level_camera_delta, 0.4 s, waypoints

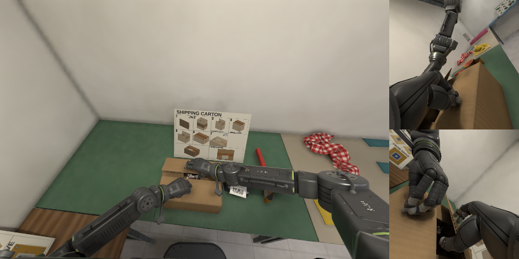R -6 649 307, -39 90 20, -81 -44 40, 50, tips 19 14 105, 17 80 105, 2 72 104, -11 58 102, -23 62 92. L -28 659 221, 35 91 19, -81 40 -43, 0, tips 12 -48 99, 17 -37 103, 4 -41 104, -11 -42 102, -23 -44 92. Base. Camera 1586, 0 75 66, 100 0 0

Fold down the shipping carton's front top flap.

R500508503497498498486t512504499i500489501m502495501r500508500l500503500 L499503500499500500500t505480486i498514492m500509495r501499500l499500500 B500500500
